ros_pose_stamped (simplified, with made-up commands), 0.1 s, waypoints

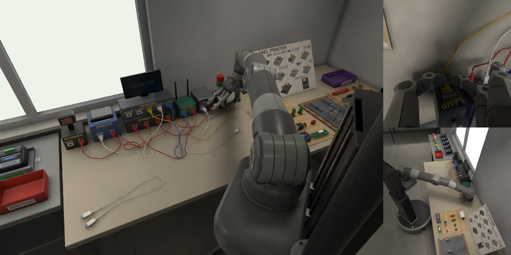R 403 -649 34, 20 24 -95, 60 73 31, 0, tips 0 -13 158, 30 106 171, 0 9 162, -30 102 173. Base. Camera 54 460 816, 35 -69 -63, -90 -44 -2
pose: {position: {x: 0.4029, y: -0.6493, z: 0.0344}, orientation: {x: 0.334, y: 0.930, z: 0.146, w: 0.054}}
gripper: {position: 0.0000}
thumb: {thumb_x: 0.0000, thumb_y: -0.0130, thumb_z: 0.1585}
index: {index_x: 0.0303, index_y: 0.1064, index_z: 0.1714}
middle: {middle_x: 0.0000, middle_y: 0.0089, middle_z: 0.1616}
ring: {ring_x: -0.0303, ring_y: 0.1022, ring_z: 0.1734}
base: {forward: 0.0000, left: 0.0000, turn_left: 0.000}

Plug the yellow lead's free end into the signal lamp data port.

pose: {position: {x: 0.4052, y: -0.6516, z: 0.0310}, orientation: {x: 0.332, y: 0.930, z: 0.147, w: 0.052}}
gripper: {position: 0.0003}
thumb: {thumb_x: 0.0000, thumb_y: -0.0079, thumb_z: 0.1547}
index: {index_x: 0.0303, index_y: 0.1084, index_z: 0.1703}
middle: {middle_x: 0.0000, middle_y: -0.0011, middle_z: 0.1555}
ring: {ring_x: -0.0303, ring_y: 0.1015, ring_z: 0.1738}
base: {forward: 0.0005, left: 0.0000, turn_left: 0.001}
